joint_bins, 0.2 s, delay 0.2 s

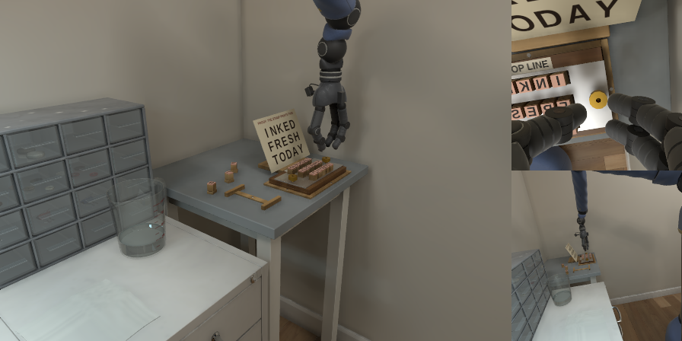R joints -32 115 -108 92 51 19 -95, -132 -990 88, -1 -1 -100, -96 -29 2, 20, tips 0 -22 176, 15 21 177, -15 20 177. Torso joints 678. Base. Camera 445 -89 409, -34 -87 -36, -93 37 -1

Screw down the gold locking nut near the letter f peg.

115 126 132 127 137 124 65 37 128 128 128 128 128 128 128 128 128 126 128 128 128
